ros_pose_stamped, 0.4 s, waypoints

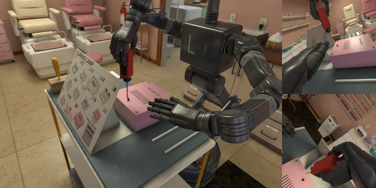R 606 53 310, 4 -4 -100, 91 40 2, 36, tips 16 22 124, 22 72 126, 4 73 126, -13 63 121, -28 67 109. L 566 294 148, -14 -50 -85, -38 82 -42, 30, tips 55 -104 74, 27 -144 97, 4 -154 102, -18 -145 98, -40 -122 85. Base. Camera 975 626 577, -52 -67 -53, -80 60 2
right_pose: {position: {x: 0.6061, y: 0.0530, z: 0.3100}, orientation: {x: 0.546, y: 0.837, z: -0.005, w: 0.028}}
right_gripper: {position: 0.0358}
right_thumb: {thumb_x: 0.0163, thumb_y: 0.0219, thumb_z: 0.1244}
right_index: {index_x: 0.0216, index_y: 0.0720, index_z: 0.1256}
right_middle: {middle_x: 0.0042, middle_y: 0.0734, middle_z: 0.1259}
right_ring: {ring_x: -0.0125, ring_y: 0.0635, ring_z: 0.1207}
right_little: {little_x: -0.0281, little_y: 0.0671, little_z: 0.1091}
left_pose: {position: {x: 0.5658, y: 0.2936, z: 0.1480}, orientation: {x: 0.170, y: -0.947, z: 0.245, w: 0.120}}
left_gripper: {position: 0.0301}
left_thumb: {thumb_x: 0.0551, thumb_y: -0.1035, thumb_z: 0.0743}
left_index: {index_x: 0.0267, index_y: -0.1437, index_z: 0.0969}
left_middle: {middle_x: 0.0044, middle_y: -0.1537, middle_z: 0.1021}
left_ring: {ring_x: -0.0179, ring_y: -0.1447, ring_z: 0.0976}
left_little: {little_x: -0.0399, little_y: -0.1225, little_z: 0.0855}
base: {forward: 0.0000, left: 0.0000, turn_left: 0.000}

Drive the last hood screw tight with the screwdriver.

right_pose: {position: {x: 0.6032, y: -0.0277, z: 0.3087}, orientation: {x: 0.719, y: 0.694, z: -0.009, w: 0.025}}
right_gripper: {position: 0.0206}
right_thumb: {thumb_x: 0.0156, thumb_y: 0.0620, thumb_z: 0.1083}
right_index: {index_x: 0.0199, index_y: 0.0467, index_z: 0.1173}
right_middle: {middle_x: 0.0040, middle_y: 0.0589, middle_z: 0.1212}
right_ring: {ring_x: -0.0114, ring_y: 0.0591, ring_z: 0.1191}
right_little: {little_x: -0.0280, little_y: 0.0675, little_z: 0.1091}
left_pose: {position: {x: 0.5658, y: 0.2943, z: 0.1482}, orientation: {x: 0.170, y: -0.947, z: 0.245, w: 0.120}}
left_thumb: {thumb_x: 0.0552, thumb_y: -0.1035, thumb_z: 0.0743}
left_index: {index_x: 0.0269, index_y: -0.1430, index_z: 0.0972}
left_middle: {middle_x: 0.0044, middle_y: -0.1538, middle_z: 0.1019}
left_ring: {ring_x: -0.0179, ring_y: -0.1449, ring_z: 0.0972}
left_little: {little_x: -0.0396, little_y: -0.1225, little_z: 0.0853}
base: {forward: 0.0000, left: 0.0001, turn_left: 0.000}
